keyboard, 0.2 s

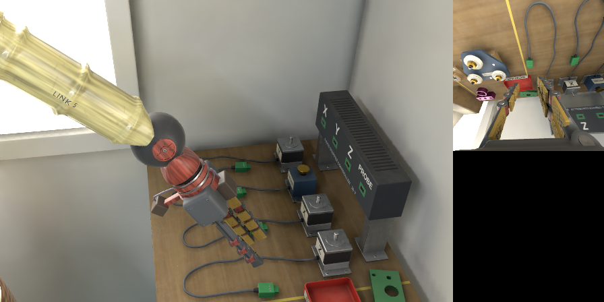R 53 668 598, 54 84 2, -4 1 100, 44. Camera 812, 1 61 79, 100 -1 0

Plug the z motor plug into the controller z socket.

> f15
